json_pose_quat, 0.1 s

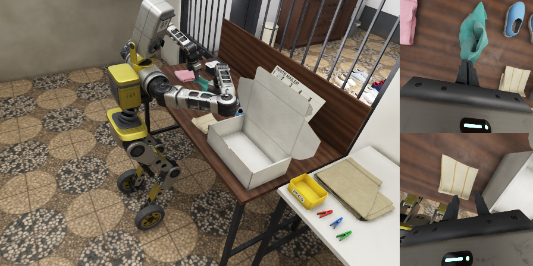R 372 -205 945, 0 0 -100, 55 -83 0, 35. L 426 99 937, 30 -1 -95, -3 -100 0, 2. Base. Camera -437 -1236 1824, 44 63 -64, 86 -51 8
{"right": {"position": [0.372, -0.205, 0.945], "rotation": [0.001, 0.957, 0.289, -0.001], "gripper": 0.035}, "left": {"position": [0.426, 0.099, 0.937], "rotation": [0.001, 0.988, -0.014, 0.151], "gripper": 0.002}, "base": [0.000, 0.000, 0.000]}

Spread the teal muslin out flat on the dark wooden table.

{"right": {"position": [0.371, -0.205, 0.945]}, "left": {"position": [0.406, 0.100, 0.919], "rotation": [0.000, 0.992, -0.014, 0.129], "gripper": 0.001}}
